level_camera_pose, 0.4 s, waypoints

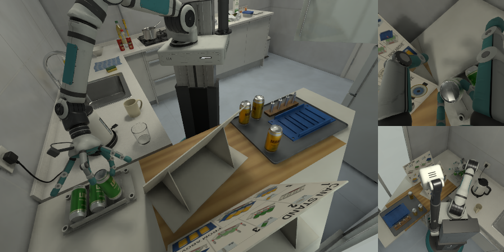R -362 461 297, 33 67 -67, -29 74 60, 91, tips 0 -54 146, 112 -36 130, 31 43 146, -31 43 146, -113 -37 129. Camera 637, -9 67 74, 99 13 0
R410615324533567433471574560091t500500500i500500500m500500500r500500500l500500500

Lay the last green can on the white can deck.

R407619330532568435470573561076i501499499m483498498r516497498
